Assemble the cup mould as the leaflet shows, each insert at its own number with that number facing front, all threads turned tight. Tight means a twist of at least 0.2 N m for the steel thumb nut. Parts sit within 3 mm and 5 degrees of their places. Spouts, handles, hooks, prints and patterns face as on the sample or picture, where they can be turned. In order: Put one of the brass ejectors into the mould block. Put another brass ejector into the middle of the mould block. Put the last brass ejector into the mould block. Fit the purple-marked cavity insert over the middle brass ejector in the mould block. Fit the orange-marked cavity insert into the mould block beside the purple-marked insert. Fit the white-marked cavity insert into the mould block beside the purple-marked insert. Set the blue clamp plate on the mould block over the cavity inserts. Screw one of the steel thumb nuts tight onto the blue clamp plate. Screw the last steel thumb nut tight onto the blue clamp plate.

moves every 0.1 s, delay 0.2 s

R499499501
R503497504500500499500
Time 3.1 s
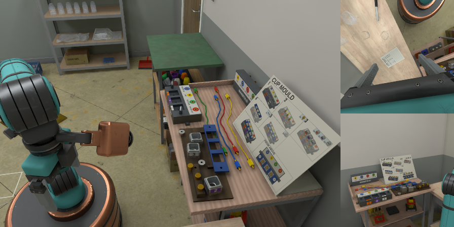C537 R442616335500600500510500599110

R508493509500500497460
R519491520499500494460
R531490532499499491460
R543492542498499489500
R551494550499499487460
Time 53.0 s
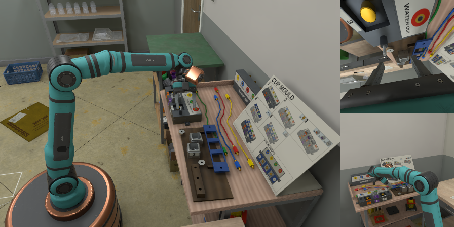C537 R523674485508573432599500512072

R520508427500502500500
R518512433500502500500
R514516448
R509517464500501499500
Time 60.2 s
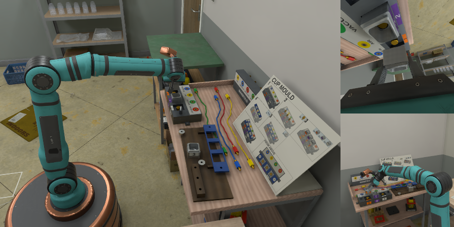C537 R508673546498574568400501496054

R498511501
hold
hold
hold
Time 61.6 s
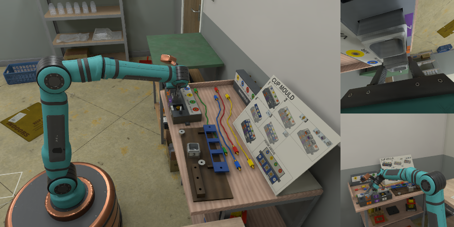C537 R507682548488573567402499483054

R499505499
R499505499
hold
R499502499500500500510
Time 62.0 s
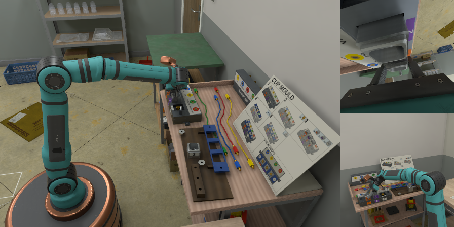C537 R507685548488573567401500483054

R499500499500500500507
hold
hold
hold
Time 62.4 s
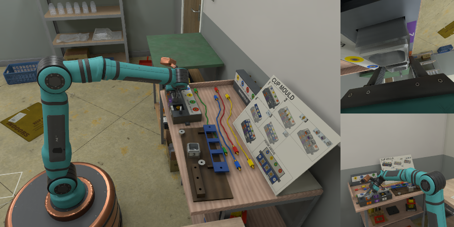C537 R507686548488573567401500483061

hold
R499490499
R500482497
R502473486
R504470471500501500512
R508475452500502500500
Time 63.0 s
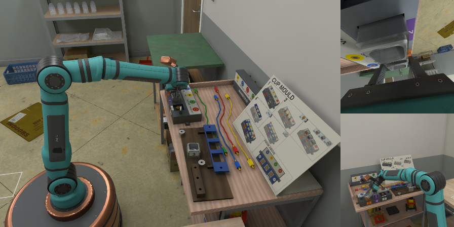C537 R507683548488573567401500483061

R510482438500503500500
R512490429500503500500
R513495425500503500500
R513497423499503500500
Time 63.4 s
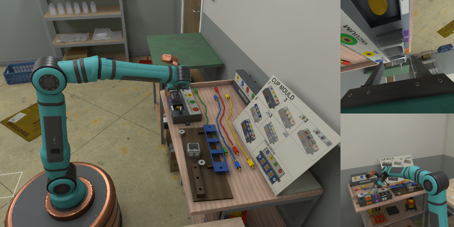C537 R510677534489573567401500485073

R513498422499503500500
R513499422499503499500
R513499422499503499500
R513499422499503500500
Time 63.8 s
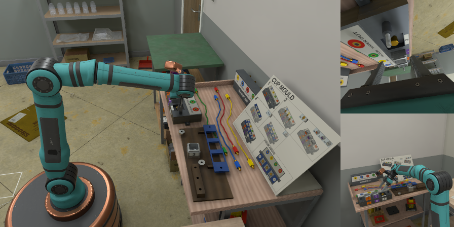C537 R514676512491573568401500488073

R513499422499503500500
R514499422499503500500
R514500422499503500500
R514499422499503500500
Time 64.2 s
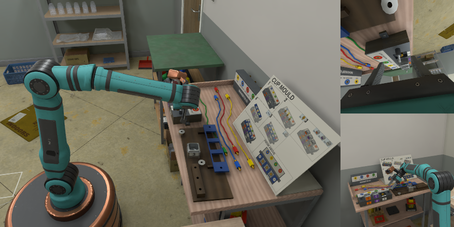C537 R518676489494573568400500491073

R514500422499503500500
R514501423499503500500
R513503423499503500500
R513506427499503500500
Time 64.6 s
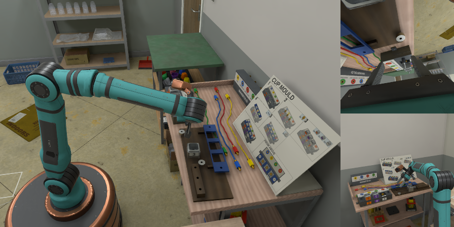C537 R523676466496574567400500494073

R511509432499503500500
R509513447
R506514463499502500500
R503510479
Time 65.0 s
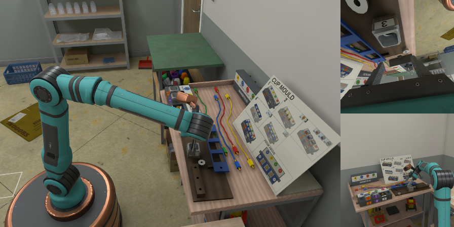C537 R527678445498574567400500497073

hold
R500502496
hold
hold
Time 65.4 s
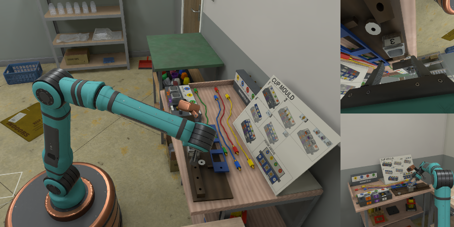C537 R528681438499574567400500498073

hold
hold
hold
R499499502
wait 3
R499498501
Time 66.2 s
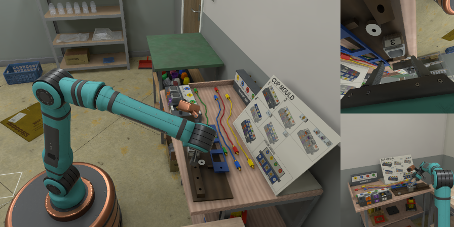C537 R528681437499574567400500498073

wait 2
R499505501
R499512501
R499520501
R499525501
R498525500
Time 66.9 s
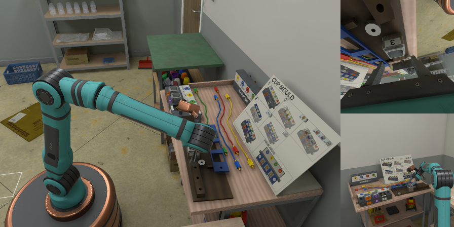C537 R528682438499574567400500498073

R498522500
R498514500
hold
hold
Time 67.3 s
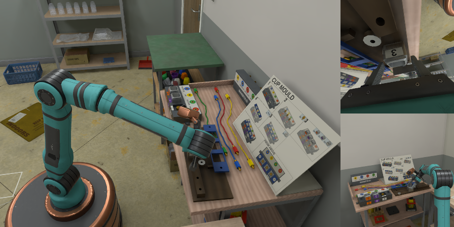C537 R528690438499574567400500498073

R499500501500500500460
R500499501500500500460
R500499500500500500460
R500499500500500500490
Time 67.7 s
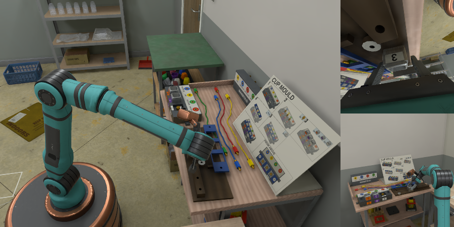C537 R528692438499574567400500498068

R499499500500500500490
R499499500500500500490
hold
hold
R499499501
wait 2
R499491501500501500500
R499481501500502500500
R499463503500505500500
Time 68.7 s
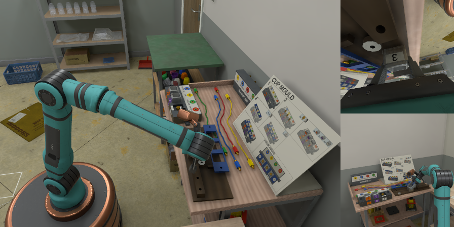C537 R528692438499574567400500498053

R498448507500509500500
R496437514500514500500
R495433523500519499500
R493440532500522499500
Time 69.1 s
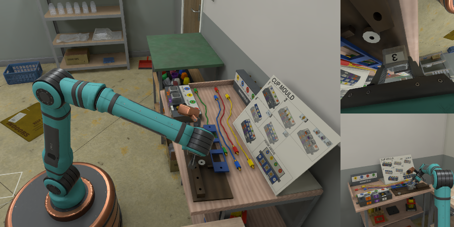C537 R528684438501574567400499502053

R492449540500525499500
R491462546501526499500
R490473550501527499500
R489483554501526499500
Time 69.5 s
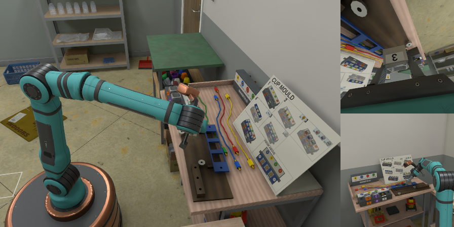C537 R526667446515575565403500523053

R489490556500526499500
R489495557500527499500
R489498557500527499500
R489498557500527499500
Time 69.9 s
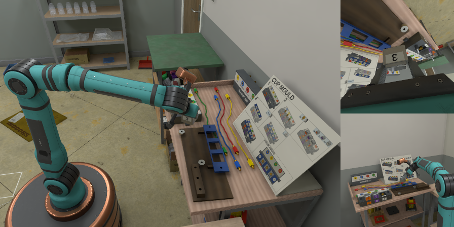C537 R524660461532575559412500548053

R488498558501526499500
R488499558501526499500
R488501557500526499500
R489504556500527499500
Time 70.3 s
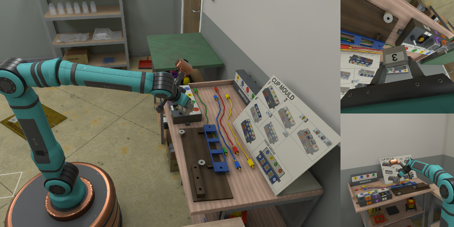C537 R521660478547575547429500570053

R489508555500527499500
R490515553501526499500
R490522550501526499500
R491534543501524499500
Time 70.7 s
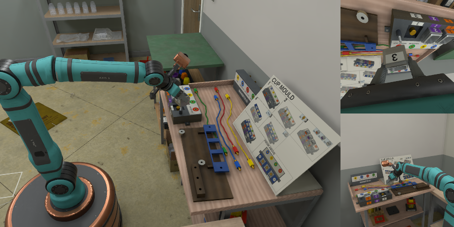C537 R518661495558575532451501587053

R493543534501521499500
R495542522501515499500
R497535512501510499500
R497521505
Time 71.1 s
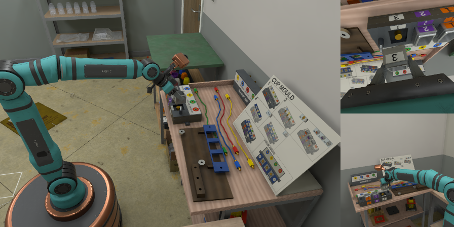C537 R516670508565575517474500597053

R498510501500502500500
hold
hold
hold
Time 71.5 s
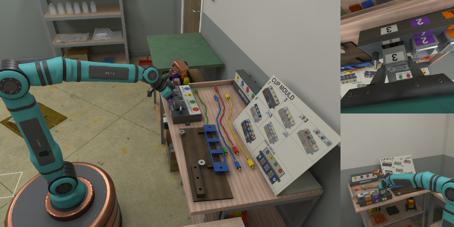C537 R515679512566574512483500598053

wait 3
R498498498
hold
hold
R499499498
R499501498500501500500
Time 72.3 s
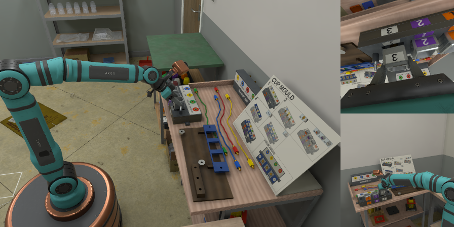C537 R515680511566574512482500598053

R499503498
R498505498
R498506499
R498506499
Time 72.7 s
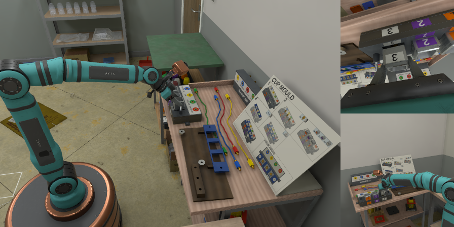C537 R515680511566574511483500599053

R499506499
R499507499
R499505499
R499505499
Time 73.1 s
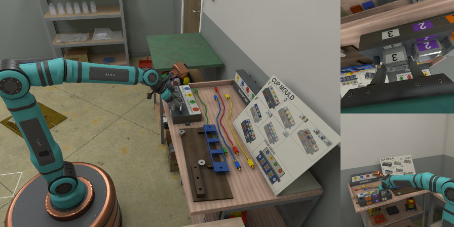C537 R515683511566574511483500599053

R499504499
hold
R499501499500500500510
R499500499500500500508
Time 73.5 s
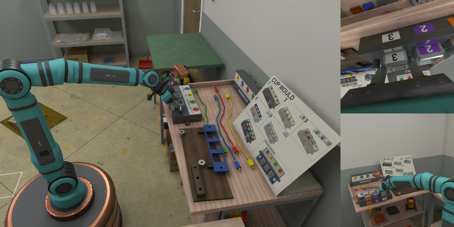C537 R515685511566574511483500599053

hold
hold
R499499499
hold
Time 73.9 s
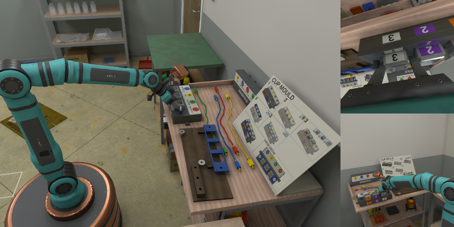C537 R515685511566574511483500599063

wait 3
R499490499
R499479499
R499460499500498499500
R500444497501494499500
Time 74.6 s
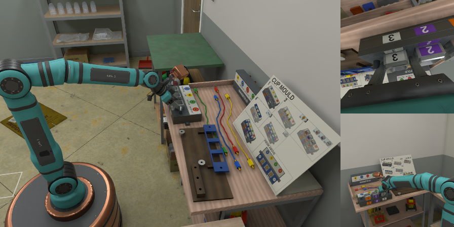C537 R515685511566574511483500599061

R503431493501489499500
R506425487501485500519
R511428478500480500500
R516435470500476500500
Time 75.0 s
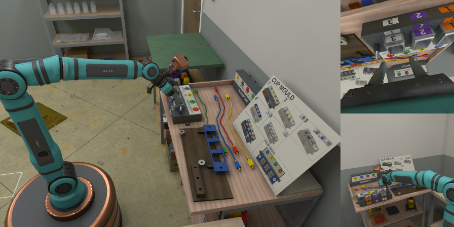C537 R515669510565574515477500597062

R521447462500474499500
R525459457501472499500
R528472453501472499500
R530482450501472499500
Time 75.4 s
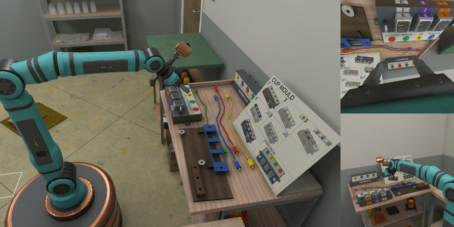C537 R520651501560575530456500590080

R531490447501472498500
R531495446501472498500
R531498445501471499500
R532498445500471499500
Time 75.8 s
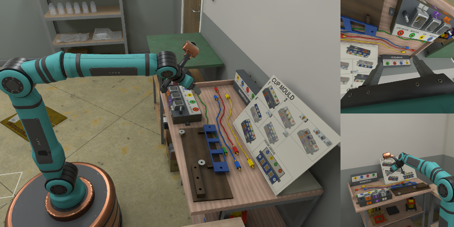C537 R529646487549574546432499573080

R532500445500472499500
R531503446500472499500
R530510447501472500500
R528518449501472500500
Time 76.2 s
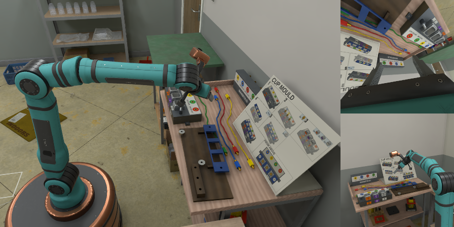C537 R539646471534573559414500550080

R527531453501472500500
R524544458500473500500
R519558467500475500500
R514568475500478500500
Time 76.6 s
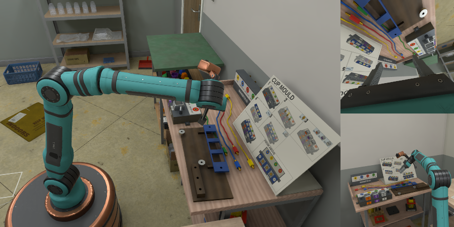C537 R548651456517573567403500524080

R508572484500483501500
R504570492500486501500
R501559497500490500500
R500544499
